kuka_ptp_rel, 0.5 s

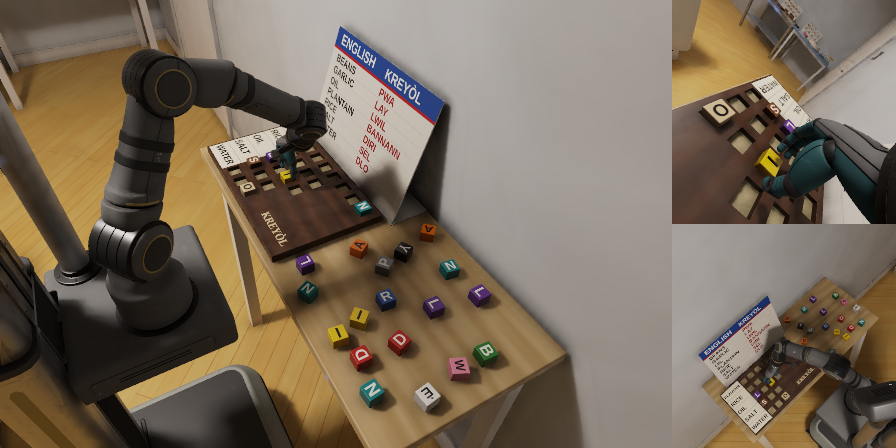R joints -36 25 -23 105 -122 -57 70, 427 223 63, -1 1 -100, 0 100 1, 36, tips 12 15 105, 18 63 105, 3 64 105. Torso joints 468. Base. Camera 102 -632 755, 34 64 -69, 88 -47 0

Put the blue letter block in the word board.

PTP_REL {A1 10.65, A2 -2.07, A3 -5.98, A4 2.26, A5 -4.14, A6 -9.34, A7 -10.18}
GRIP(36.9)
